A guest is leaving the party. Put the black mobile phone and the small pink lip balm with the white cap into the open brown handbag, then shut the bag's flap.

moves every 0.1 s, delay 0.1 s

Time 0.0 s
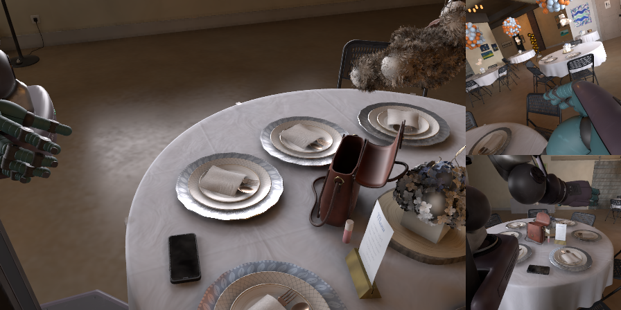C535 R437576370589545509524472407096t515488623i521606624m504606625r487607622l472604602e375489436

hold
Rm500498500
Ri498500500m500481499r500489501l500498501
Ri496500500m500456485r500458494l502476507
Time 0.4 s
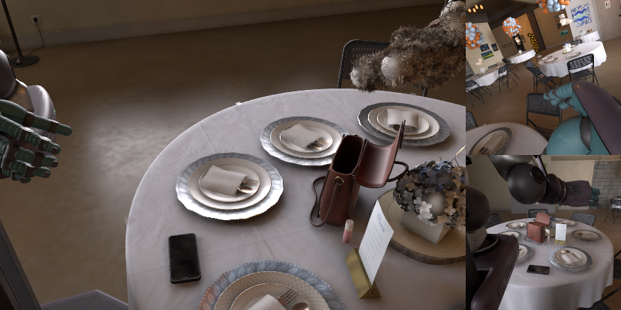C535 R437576370589545509524472407096t515488623i521606624m504604625r487606622l472604602e375489436

Ri495500500m502445462r502437467l506446496
Rm502460457r503450448l507440468
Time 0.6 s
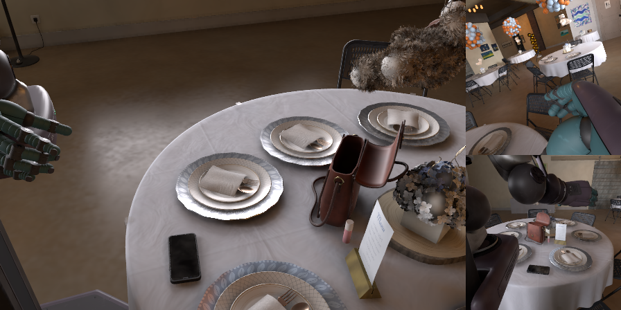C535 R437576370589545509524472407080t515488623i517606624m504560608r488561613l474576609e375489436

Ri498500500m502483470l505463455
Rl501489465
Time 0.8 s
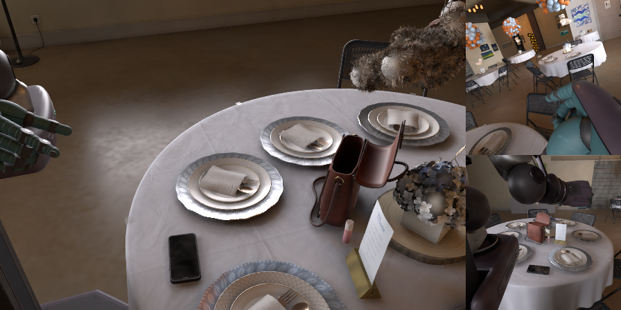C535 R437576370589545509524472407071t515488623i516604624m506544582r490539575l479538576e375489436

Rm500499494l500500486
Rm500500495r500501495l500501494
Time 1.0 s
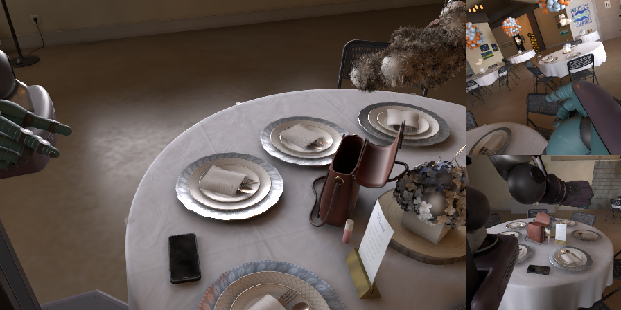C535 R437576370589545509524472407072t515488623i515605624m506543578r490539571l478538563e375489436

R500502500e500502500
R500508500r500500498e500508500
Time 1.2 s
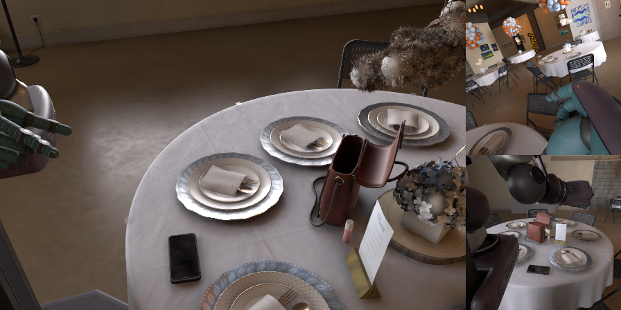C535 R437576370589545509524472407072t515488623i515605624m506543575r490540568l478539561e375489436

R500517500r500500499e500517499
R500526500e503523495
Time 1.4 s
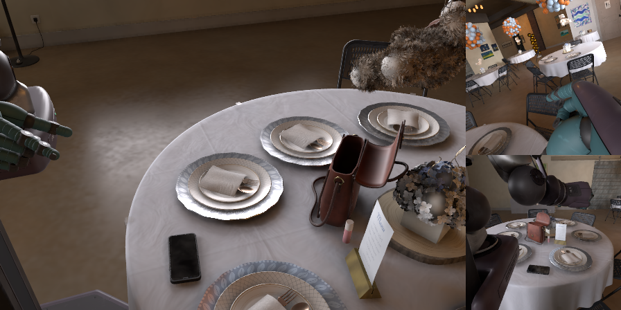C535 R437578370589545509523472407072t515488623i515606624m506543574r490540567l479539560e375491435

R500532500e506526491
R500532500e506527491
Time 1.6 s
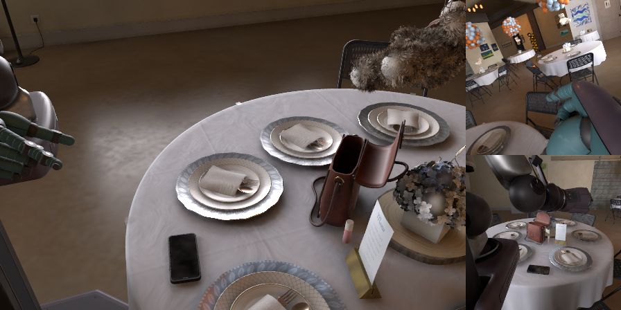C535 R437583370589545509523472407072t515488623i515606624m506543574r490540566l479539560e376495434

R500530499e503527495
R501527500e500527499
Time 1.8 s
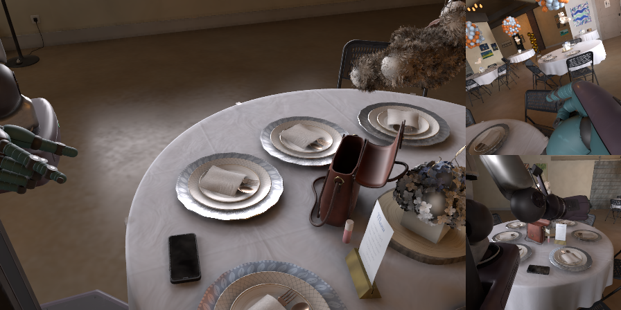C535 R437588370589545509523472407072t515488623i515606624m506543574r490540566l479539560e377500433

R501526500e499527501
R500526500e499527502
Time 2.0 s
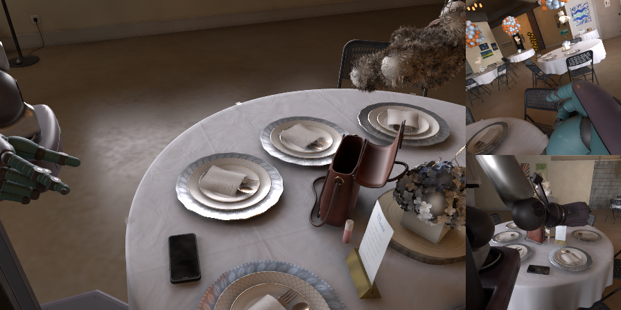C535 R437593370589545509524472407072t515488623i515606624m506543574r490540566l479539560e377504433

R500526500e498527503
R500522500e494528510
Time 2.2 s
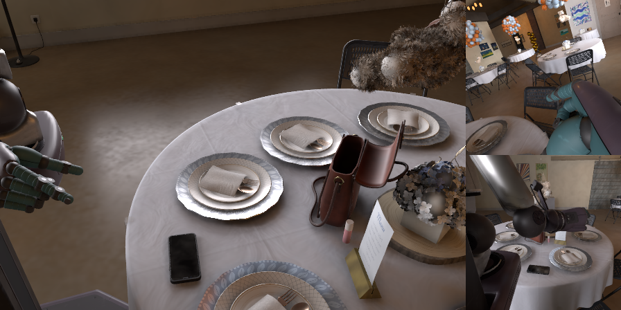C535 R437597370589545509523472407072t515488623i515606624m506543574r490540566l479539560e377509433

R500514500e493521511
Re495512509
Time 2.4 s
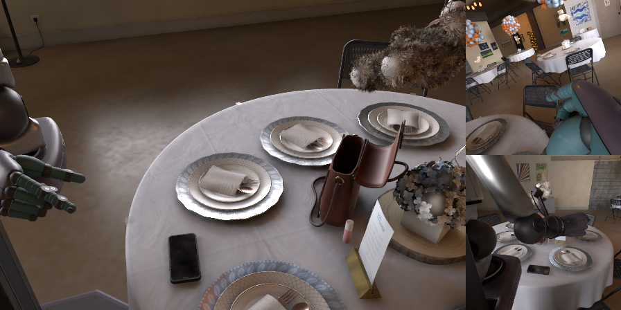C535 R437600370589545509524472407072t515488623i515606624m506543574r490540566l479539560e376513435

hold
hold
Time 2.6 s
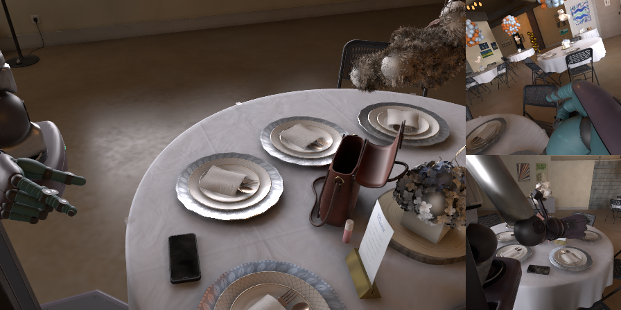C535 R437600370589545509524472407072t515488623i515606624m506543574r490540566l479539560e375514436

hold
R504505504499496504500t500502501i500498501
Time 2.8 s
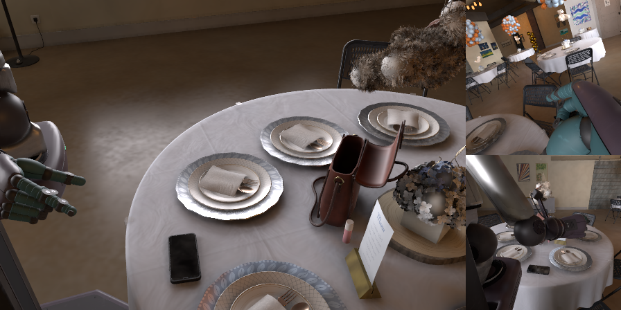C535 R437600370589545509524472407072t515488623i515606624m506543574r490540566l479539560e375514436

R509510508498493509500t500505501i500496501
R515516515496487516500t500505501i500495501
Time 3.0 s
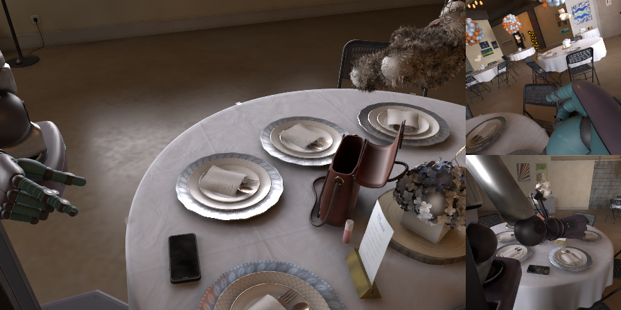C535 R438602371587548512527473408068t515489623i515602625m506543574r490540566l479539560e375514436

R519520520495484521500t500507502i500495501
R521523524493481524500t500512503i500492502m500500497r500500498l500500498
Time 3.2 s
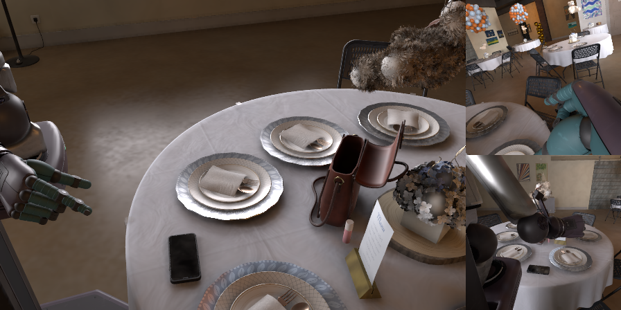C535 R440604373582554516535473410063t515492624i516597626m506543574r490540566l479539560e375514436

R522525526492479525500t500503501i500502500m500500499r500500499l500500499
R523527527491479525500t500507501i500496500m500500498r500501498l500500498
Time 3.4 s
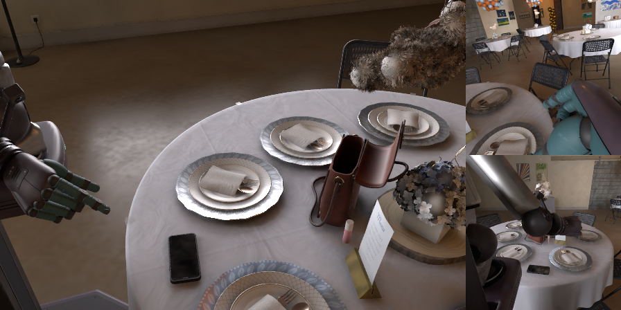C535 R443609378572566522548476416053t515499626i516592628m506543573r490540565l478539559e373514438

R524528527490479526500t500513501i500489501m500500497r500500497l501501497
R524529528489479525500t500514501i500488501r500500497
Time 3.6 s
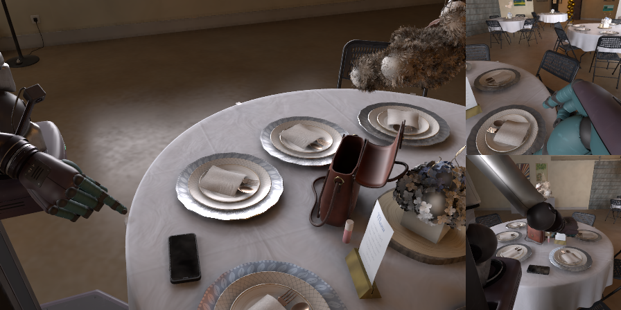C535 R447615384555579527564481426045t515504627i516585628m506543571r490540564l479539557e373514438

R524529529488478525500t500489498i499516497m500500503r500500502l500500502
R524531530488478523500i499521496m500499503r500500502l500499503
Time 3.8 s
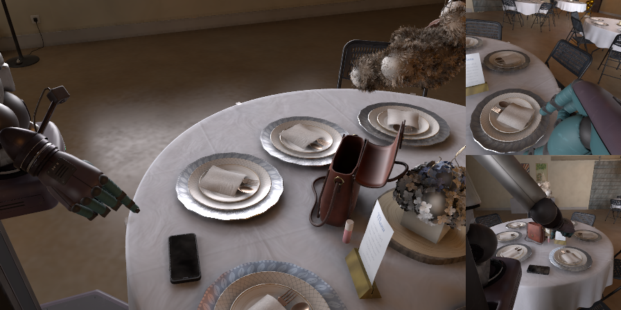C535 R451620388539588528575487436040t515508627i516582629m506543571r490540563l479540557e374514436

R525533530486478522500m500500502r500500502
R525536531485478521500m500500501r500500501l500500501
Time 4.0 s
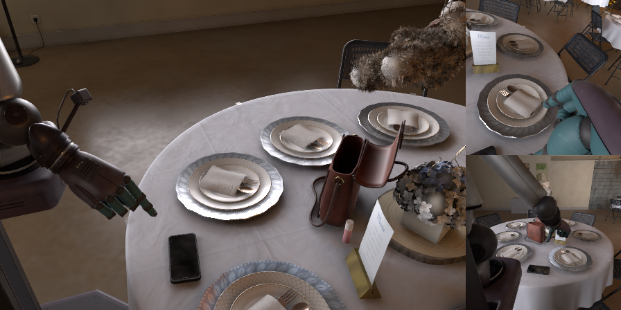C535 R454626393524594525584493447059t515495625i515595627m506543573r490540565l479539559e376514433

R524538532484477519500
R521537529484478515500r500500501
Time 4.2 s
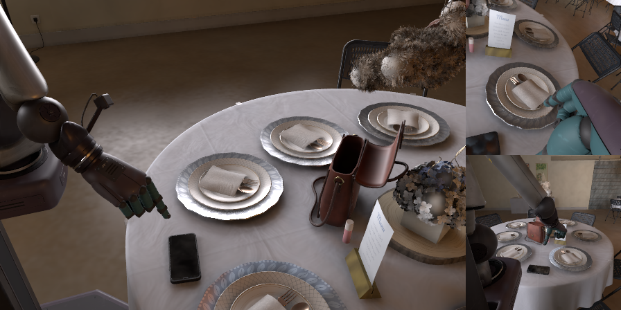C535 R458632398509598519591499458060t515494625i515596627m506543574r490540565l478539559e382514429

R519535526485480512500
R515533523487482509500e540507488
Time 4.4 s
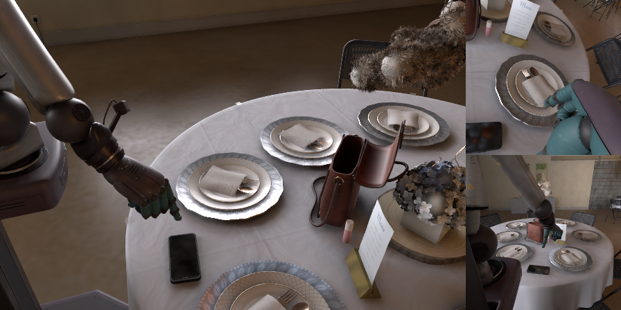C535 R461639402500599510595503470061t515494625i515596627m506543574r490540566l478539559e388515425

R512531520489484506500e542508500
R509528515490486504500
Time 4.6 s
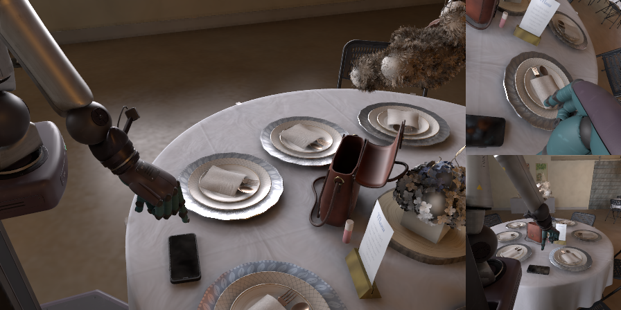C535 R463644406495600504598506479061t515494625i515596627m506543574r490540566l478539559e395516424

R508525512491488502500
R507524510491489501500
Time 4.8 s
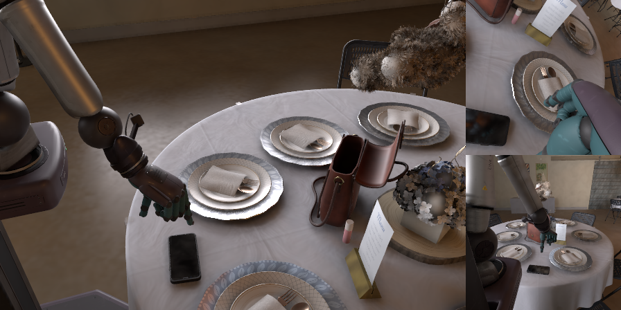C535 R464649408493600498599507486061t515494625i515596627m506543574r490540566l478539559e402518427

R508529510490487501500
R509542510487482499500
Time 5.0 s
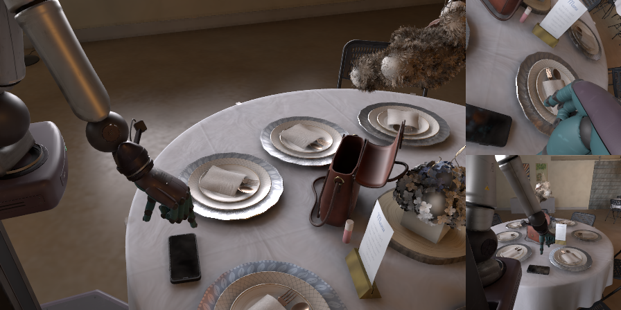C535 R466653409493599493599507492061t515494625i515596627m506543574r490540566l478539559e409520432

R510554508485479497500e583552562
R508560502486481496500e587571569
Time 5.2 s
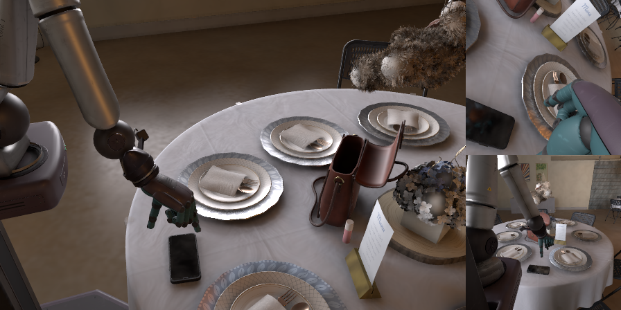C535 R467659411494599487600507500061t515494625i515596627m506543574r490540566l478539559e415523435

R507559496489486495500e578584567
R504557491494491495500e566591556
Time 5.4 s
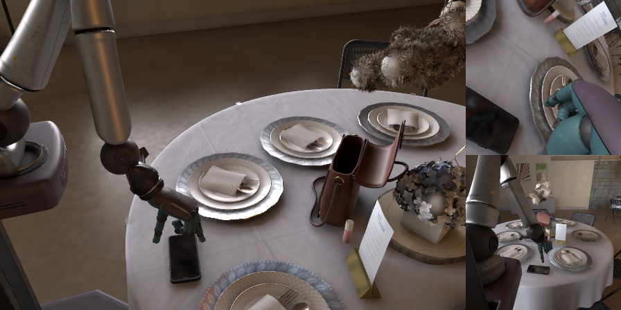C535 R469669411498598478599505510061t515494625i515596627m506543574r490540566l478539559e430533446

R501552489497495496500e552590543
R500544489499497497500e538579532
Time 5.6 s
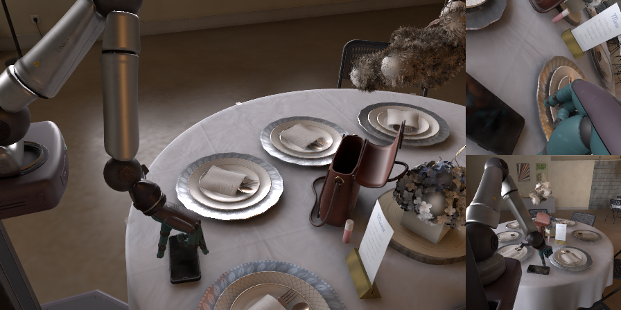C535 R470678409501597475599503515061t515494625i515596627m506543574r490540566l478539559e442547456

R499533491e524562523
R499520494
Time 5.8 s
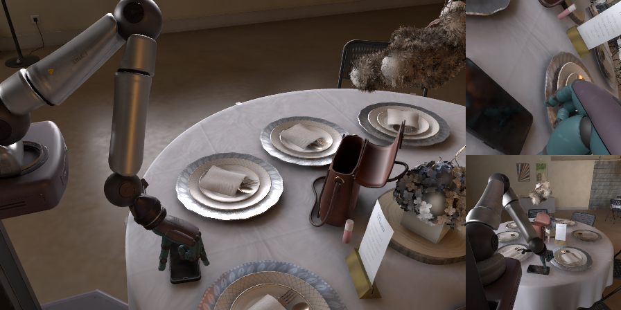C535 R470686407503597474599501517061t515494625i515596627m506543574r490540566l478539559e449561462

R499509497500500499500
hold
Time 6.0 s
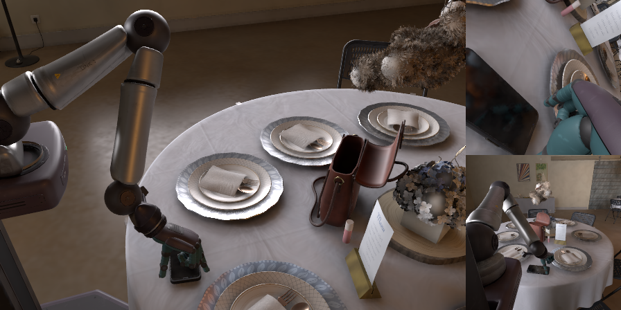C535 R470689406504597474599501517061t515494625i515596627m506543574r490540566l478539559e452569465

hold
hold
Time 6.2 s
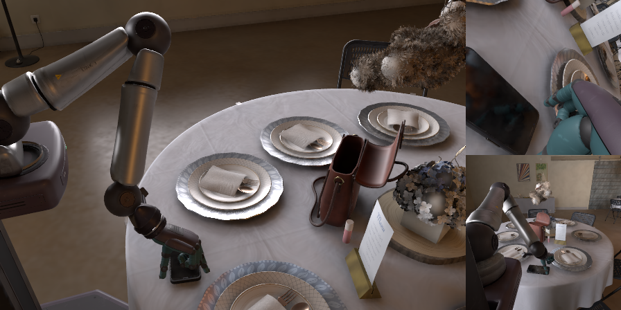C535 R470689406504597474599500517061t515494625i515596627m506543574r490540566l478539559e452571466

R499501500
R499502501
R498504502e500508506
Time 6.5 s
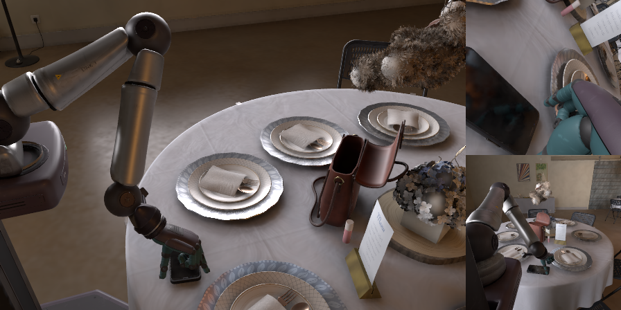C535 R470689407504597474599500517061t515494625i515596627m506543574r490540566l478539559e452571466

R498505503e500510508
R498506503e500512509
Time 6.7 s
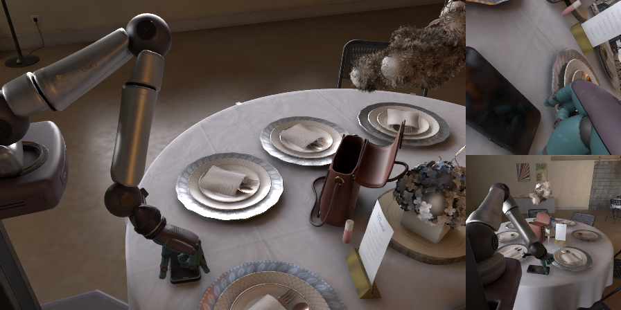C535 R470690407504597474599500517061t515494625i515596627m506543574r490540566l478539559e452571466

R499506502e500512508
R499507501e500515508
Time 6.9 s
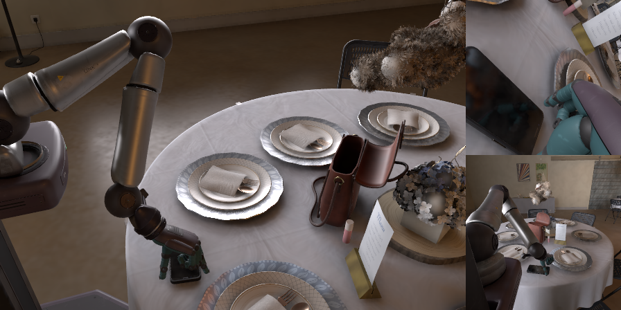C535 R470691407504597474599500517061t515494625i515596627m506543574r490540566l478539559e452573468

R499507500e501513507
R499507500e500515508
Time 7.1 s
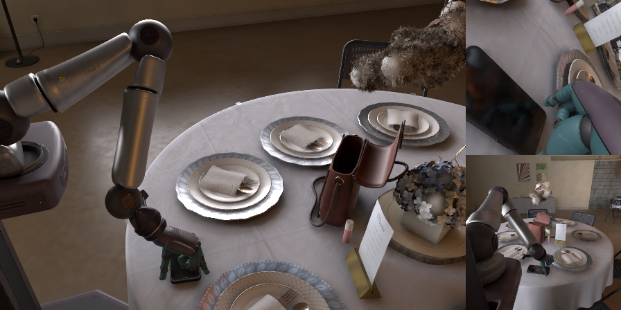C535 R470692408504597474599500517061t515494625i515596627m506543574r490540566l478539559e452575469

R499507499e501514506
R499507500e500515508
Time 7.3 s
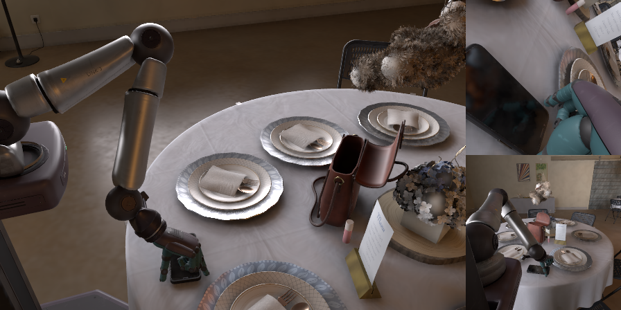C535 R469694408504597474599500517061t515494625i515596627m506543574r490540566l478539559e452579471

R499507499e500516508
R499499499t500503501i500501500e500499499
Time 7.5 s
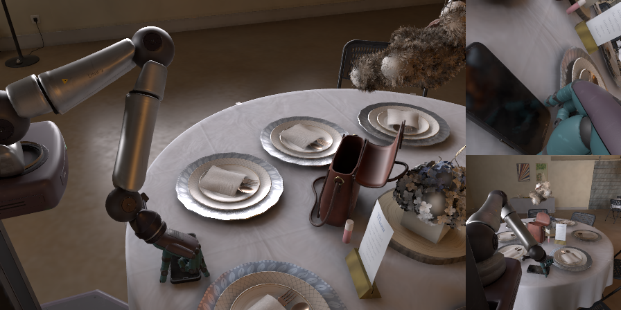C535 R469694408505597474599500517061t515493625i514596626m506543574r490540566l478539559e452581472

R500499499t500510502i501494501m500500498r500500498l501500498
Rt501517503i502487502m500500497r500500497
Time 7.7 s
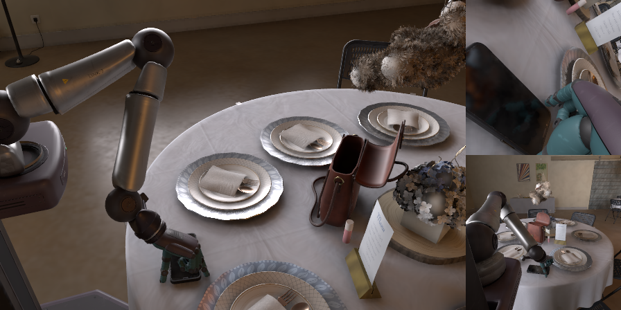C535 R470694408504597474599500517059t515496625i514596626m506543573r490540566l479539559e452580472

Ri501487502m500500497l501500497
Rt501512501i501488502m500500497r500500497
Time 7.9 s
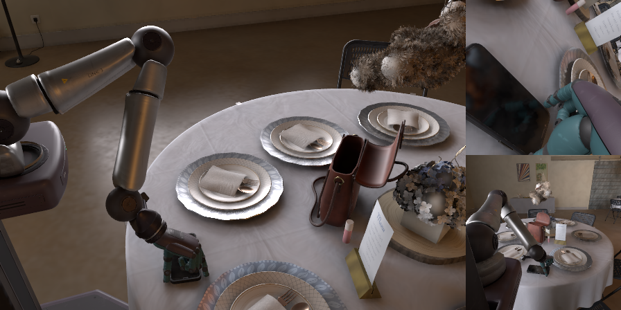C535 R470694408505597474599500517048t514504627i515591627m506543571r490540563l479539557e452579472

Ri501491501m500500497r500500497l501500498
Rt501503500i501496500m500500497r500500497l500500498
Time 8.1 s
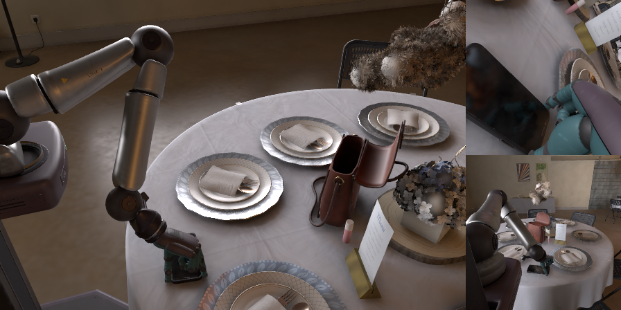C535 R470694408504596474599500517047t514504627i515590628m506543569r491540562l479539556e452579472

R498501499t501505500m500500497r500500497l500500498
Ri501495501m500500497l500500498
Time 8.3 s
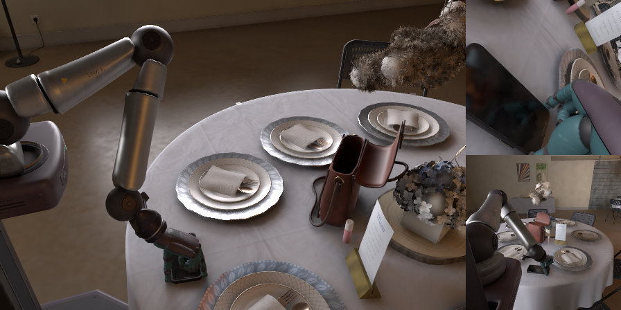C535 R470694408505596474599500517048t514504627i515590627m506543568r491540560l479539555e452579472

Rt502507500i501493501m500500497r500501497l500501498
R498499499i501492501m500500497l500501498
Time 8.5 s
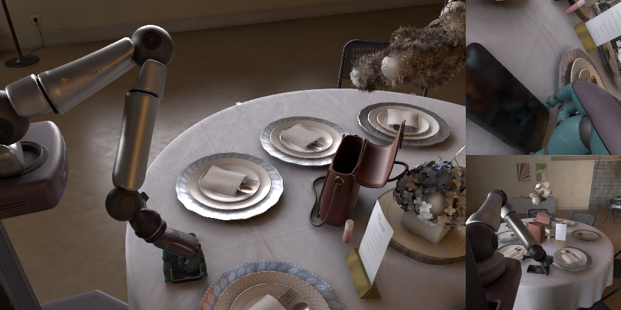C535 R469694408504596474599500517047t514505626i515591628m506543565r491540559l479540553e452579472

R498490500t501506500m500501498
R498480502501500500500r499501499l500501499
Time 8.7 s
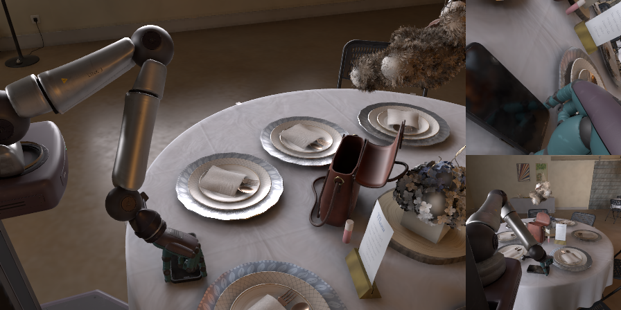C535 R469693408504597474599500517047t515505626i515590628m506543564r491541557l479540552e452579472

R498470505t499507500m500502499
R498464508i500493500r499501499l500501499
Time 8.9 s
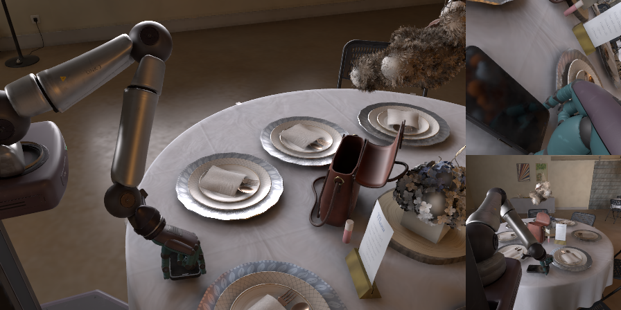C535 R469690408504597475599500517047t515505626i515590628m506544563r490541557l479541552e451577472

R497459513r500502499
R496456519t500508500e462456521
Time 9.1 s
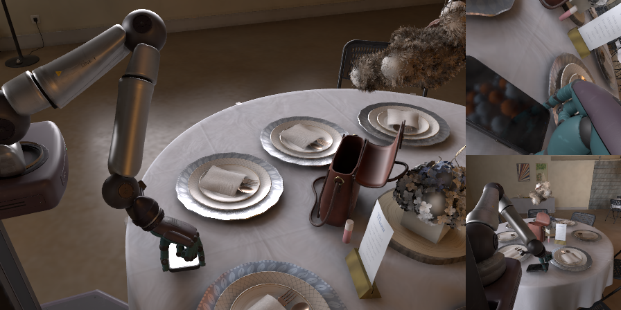C535 R469684410504597475599500517048t515505626i515589627m506545563r490542556l478541551e449571473

R496455524i500493500e453454523
R498455527i500492500
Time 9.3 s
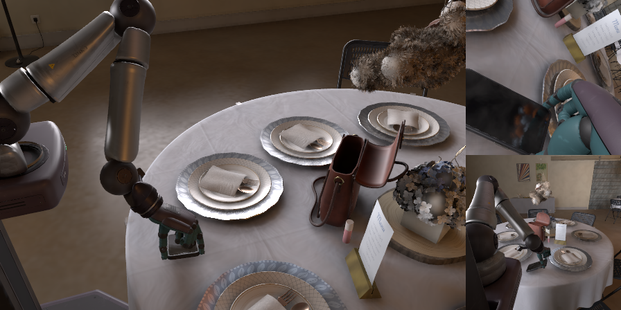C535 R468675414504597475599500517048t514505626i515590627m506545563r490543556l478542551e439560478

R505454525t501509500i500491500
R512454520
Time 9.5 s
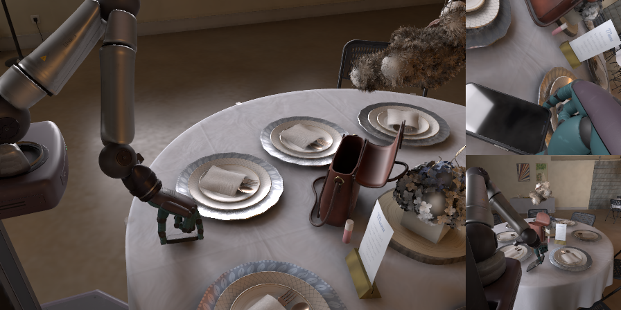C535 R468670418504597475599500517048t514505626i515589627m506545563r490543556l478542551e435555479

R515458514t501510500
R514466509i500491500
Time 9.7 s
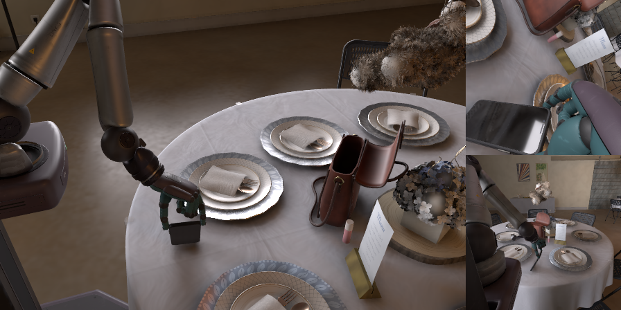C535 R471660422504597475599500517047t515505626i515589627m506545563r490543556l478542551e422542478

R509478504
R505489502
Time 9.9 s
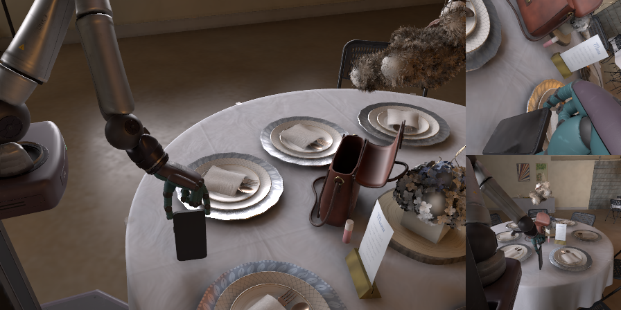C535 R473657423504597475599500517047t515505625i515589626m506545563r490543556l478542551e419539476

Rt500511500i501490500
hold
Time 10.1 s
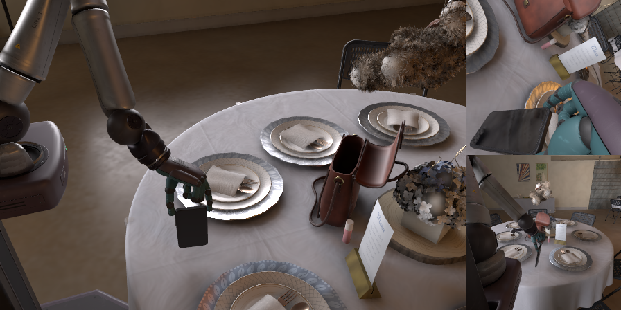C535 R474655423504597475599500517047t516505625i515589626m506545563r490543556l478542551e416536475

R499499499
Rt499511499i501489500
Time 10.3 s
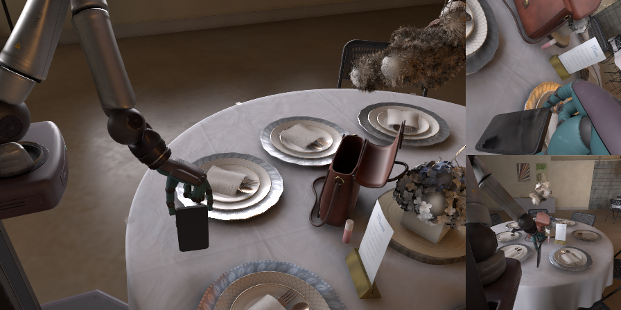C535 R474655423504597475599500517047t515505625i515590626m506545563r490543556l478542551e416536475

hold
Rt499512499i500488500
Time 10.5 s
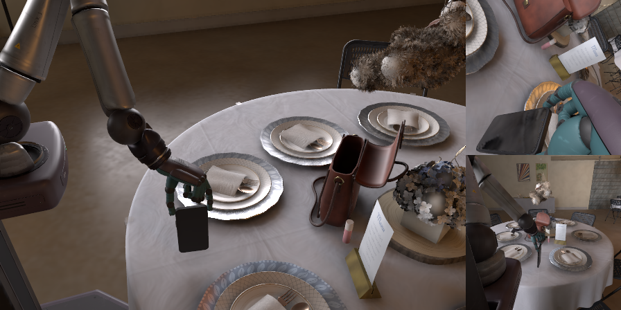C535 R474655423504597475599500517047t515505625i516589626m506545563r490543556l478542551e416536475

Rt500514500i500487500
hold
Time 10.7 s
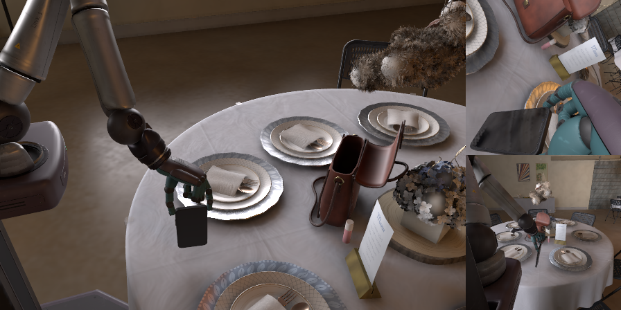C535 R474655423504597475599500517047t514505625i515589626m506545563r490543556l478542551e416536475

hold
R507493501501496498500
